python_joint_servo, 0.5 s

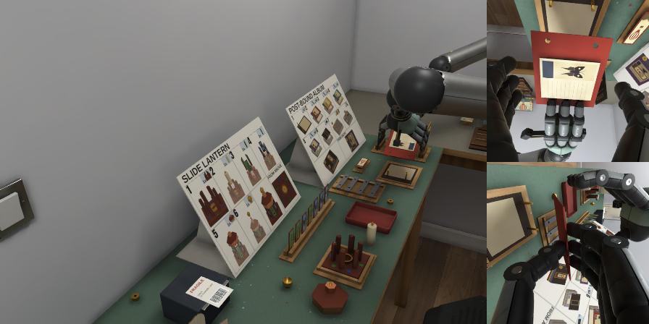R joints 83 69 -101 122 -23 27 61, 443 -82 164, 1 91 -42, 0 42 91, 0, tips 0 -10 145, 23 6 147, 0 6 147, -23 6 147. L joints 107 40 -111 123 -38 10 -3, 442 -10 157, 0 -59 -80, 100 0 0, 115, tips 0 67 145, 23 -66 147, 0 -66 147, -23 -66 147. Torso joints 709. Base. Camera 214 1349 785, 47 -75 -47, -86 -51 -5
right.servo_j([1.448, 1.209, -1.757, 2.126, -0.396, 0.480, 1.059])
right.gripper.move(0.000)
right.move_thumb(0.000, -0.010, 0.145)
right.move_index(0.023, 0.006, 0.147)
right.move_middle(0.000, 0.006, 0.147)
right.move_ring(-0.023, 0.006, 0.147)
left.servo_j([1.869, 0.700, -1.930, 2.147, -0.672, 0.166, -0.061])
left.gripper.move(0.115)
left.move_thumb(0.000, 0.067, 0.145)
left.move_index(0.023, -0.066, 0.147)
left.move_middle(0.000, -0.066, 0.147)
left.move_ring(-0.023, -0.066, 0.147)
torso.move(0.709)
base.move(0.000, 0.000, 0.000)

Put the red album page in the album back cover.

right.servo_j([1.445, 1.208, -1.758, 2.130, -0.394, 0.474, 1.057])
right.move_thumb(0.000, -0.005, 0.143)
right.move_index(0.023, 0.002, 0.146)
right.move_middle(0.000, 0.002, 0.146)
right.move_ring(-0.023, 0.002, 0.146)
left.servo_j([1.869, 0.698, -1.928, 2.150, -0.673, 0.163, -0.057])
left.gripper.move(0.116)
left.move_thumb(0.000, 0.068, 0.144)
left.move_index(0.023, -0.067, 0.146)
left.move_middle(0.000, -0.067, 0.146)
left.move_ring(-0.023, -0.067, 0.146)
